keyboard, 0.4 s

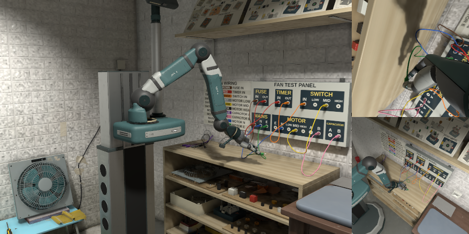R 403 390 1518, 74 49 -46, 37 28 89, 2, tips 14 34 124, 16 56 125, 6 45 64. Base. Camera 457, 0 14 99, 100 1 0

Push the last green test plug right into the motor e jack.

> r16 w4 k9 q7 j2 x2
